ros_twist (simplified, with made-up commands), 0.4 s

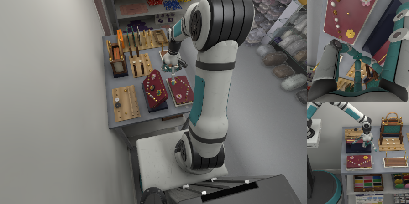R 584 -60 167, 0 0 -100, 42 91 0, 20, tips 0 -18 133, 109 -35 132, 10 14 133, -11 15 132, -106 -35 136. Base. Head -12 60. Camera 7 173 825, 49 -10 -87, -21 -98 0

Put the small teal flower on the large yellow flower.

twist: {linear: {x: -0.009, y: -0.081, z: -0.148}, angular: {x: 0.01, y: -0.01, z: -0.15}}
gripper: {position: 0.018}
thumb: {thumb_x: 0.000, thumb_y: 0.000, thumb_z: 0.000}
index: {index_x: 0.000, index_y: 0.000, index_z: 0.000}
middle: {middle_x: 0.000, middle_y: 0.000, middle_z: 0.000}
ring: {ring_x: 0.000, ring_y: 0.000, ring_z: 0.000}
little: {little_x: 0.000, little_y: 0.000, little_z: 0.000}
cmd_vel: {linear: {x: 0.000, y: 0.000}, angular: {z: 0.000}}
head: {pan: 0.00, tilt: 0.00}
